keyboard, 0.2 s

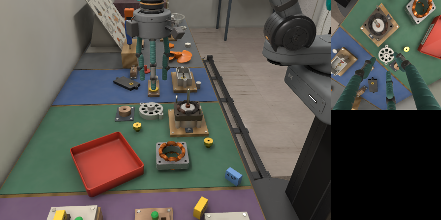R -38 358 700, -1 100 0, 4 0 -100, 64. Base. Camera 489, 0 56 83, 100 1 0

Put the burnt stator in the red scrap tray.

> d34 r26 s15 z40
